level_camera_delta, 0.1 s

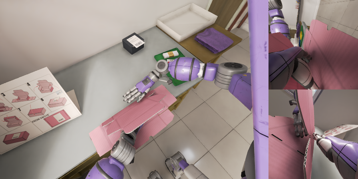R -2 661 321, -29 94 -19, -78 -35 -52, 28, tips 54 105 73, 27 143 97, 5 154 102, -18 144 97. L -51 640 181, -38 74 55, -81 2 -59, 96, tips 15 17 120, 18 -108 123, 4 -106 125, -13 -107 122. Base. Camera 1453, -5 87 49, 100 6 0

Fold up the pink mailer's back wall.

R505506493501499500503t509497500i500500500m500500500r500500500 L496506499498499502498t501499500i505514504m500500500r500500500 B500500500
